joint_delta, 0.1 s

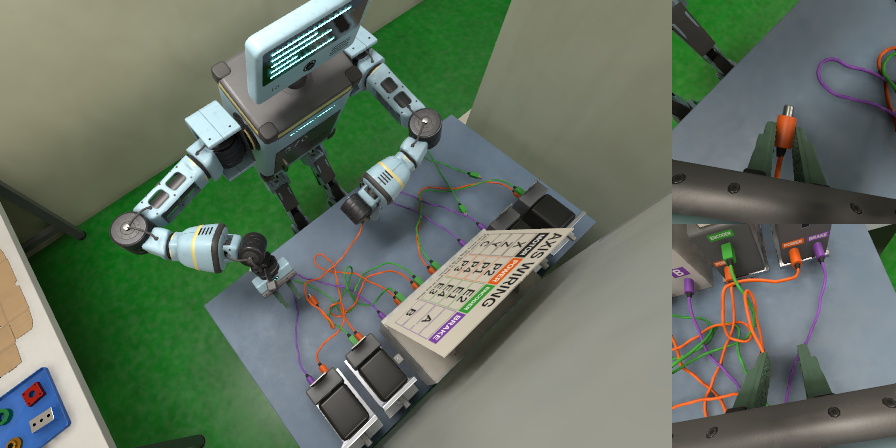R joints 112 82 -99 131 54 -61 58, 469 -367 134, 57 0 -82, 0 -100 0, 31. L joints 109 2 -105 91 99 -102 -153, 368 29 62, -23 44 -87, 89 46 0, 19. Torso joints 439. Base. Camera 808 -385 1198, -37 23 -90, 64 77 -7

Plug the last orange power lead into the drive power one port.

L515532533474560492587481 B500500500
